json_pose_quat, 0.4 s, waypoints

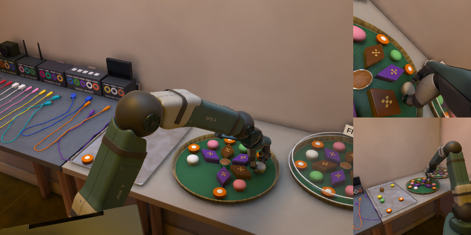R 331 -536 29, -10 -7 -99, 57 -82 0, 19, tips 15 23 124, 15 70 125, 7 43 69. Base. Camera -579 -85 849, 82 -17 -54, -22 -97 -3
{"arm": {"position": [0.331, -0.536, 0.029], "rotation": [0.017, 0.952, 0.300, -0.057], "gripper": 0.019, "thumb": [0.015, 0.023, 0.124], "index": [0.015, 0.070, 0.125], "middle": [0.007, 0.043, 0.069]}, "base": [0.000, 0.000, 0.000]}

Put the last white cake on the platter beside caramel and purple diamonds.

{"arm": {"position": [0.331, -0.536, 0.025], "rotation": [0.018, 0.952, 0.300, -0.057], "gripper": 0.023, "thumb": [0.015, 0.020, 0.124], "index": [0.015, 0.074, 0.125]}}
